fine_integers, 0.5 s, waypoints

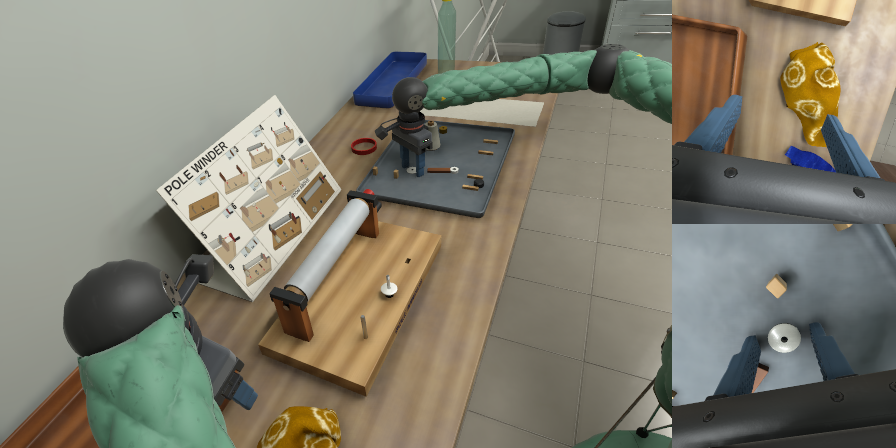R 843 -161 18, 0 0 -100, 97 -25 0, 51. L 546 622 258, 18 -22 -96, -96 -26 -12, 82. Base. Camera 182 702 732, 59 -50 -63, -72 -68 -13
84251,-16097,1815,-24753,-19275,-3,5109,54573,62161,25771,24080,-18683,4326,8194,0,0,0

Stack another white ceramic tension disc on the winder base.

84306,-16055,1878,-24756,-19277,15,2082,54583,62167,25766,24078,-18684,4328,8194,4,10,-1
